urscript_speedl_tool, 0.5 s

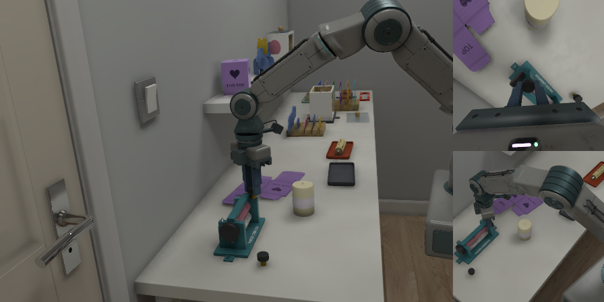R 31 439 1072, 0 100 0, 58 0 -82, 24. Base. Camera 543, -3 30 96, 100 8 0

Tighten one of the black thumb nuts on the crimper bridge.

speedl(in_tool([-0.001, -0.001, 0.000, 0.00, 0.00, 0.97]), a=5)
rq_move(165)
set_base([0.000, 0.000, 0.000])
